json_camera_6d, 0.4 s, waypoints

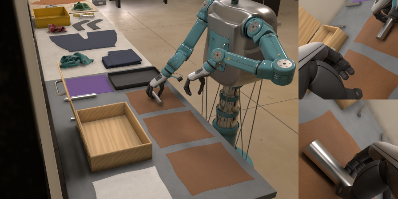R 35 -21 1824, -6 78 62, -94 16 -29, 24, tips 15 28 124, 20 66 125, 4 67 125. L 224 -36 1584, 1 87 49, 100 -1 0, 30, tips 15 -24 124, 21 -69 126, 4 -69 125. Base. Camera 1736, 0 -87 -48
{"right": {"position": [0.035, -0.021, 1.824], "rotation": [0.329, 0.602, -0.727, -0.943, 0.163, -0.291], "gripper": 0.024, "thumb": [0.015, 0.028, 0.124], "index": [0.020, 0.066, 0.125], "middle": [0.004, 0.067, 0.125]}, "left": {"position": [0.224, -0.036, 1.584], "rotation": [-0.007, -0.486, 0.874, 1.000, -0.012, 0.001], "gripper": 0.030, "thumb": [0.015, -0.024, 0.124], "index": [0.021, -0.069, 0.126], "middle": [0.004, -0.069, 0.125]}, "base": [0.000, 0.000, 0.000]}

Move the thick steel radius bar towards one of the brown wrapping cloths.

{"right": {"position": [0.035, -0.021, 1.824], "rotation": [0.329, 0.602, -0.728, -0.943, 0.162, -0.292], "gripper": 0.009, "thumb": [0.019, 0.060, 0.111], "index": [0.020, 0.046, 0.118], "middle": [0.005, 0.056, 0.120]}, "left": {"position": [0.224, -0.037, 1.584], "rotation": [-0.007, -0.485, 0.874, 1.000, -0.011, 0.001], "gripper": 0.030, "thumb": [0.015, -0.024, 0.124], "index": [0.021, -0.069, 0.126], "middle": [0.004, -0.069, 0.125]}, "base": [0.000, 0.000, 0.000]}
